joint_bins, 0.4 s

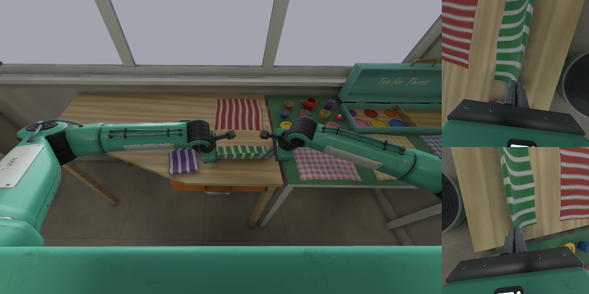R joints 57 53 -76 115 57 -68 -31, 551 -202 810, 30 20 -93, 95 4 31, 2. L joints 70 29 -93 110 52 -70 -4, 546 22 811, 31 -21 -93, -95 -3 -31, 3. Torso joints 611. Base. Head 0 52. Camera 130 -1 1395, 61 0 -79, 0 -100 0

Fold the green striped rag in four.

111 136 123 144 84 144 146 0 119 130 116 143 83 128 151 10 128 128 128 128 128 128
